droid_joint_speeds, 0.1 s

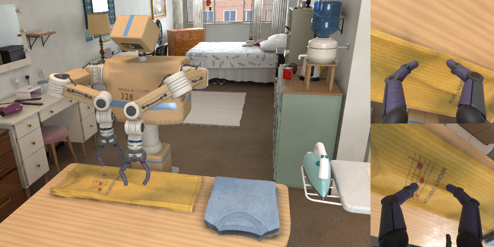R joints 96 5 -109 111 -71 -2 81, 294 -91 99, 0 0 -100, -42 91 -1, 59, tips 0 -38 146, 0 37 147. L joints 102 0 -121 88 -59 0 -69, 432 90 100, 20 0 -98, 38 -92 8, 60, tips 0 39 146, 0 -38 147. Torso joints 535. Base. Camera 1523 600 831, -90 -24 -37, -24 97 -3

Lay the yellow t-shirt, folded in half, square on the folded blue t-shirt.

[0.05, -0.44, -0.03, 0.00, 0.09, 0.03, 1.03, 0.53, 0.000, 0.000, 0.000, 0.000, 0.000, 0.000, 0.00, -0.42, -0.04, -0.23, 0.00, 0.03, -0.25, 0.53, 0.000, 0.000, 0.000, 0.000, 0.000, 0.000, -0.014, 0.000, 0.000, 0.00]
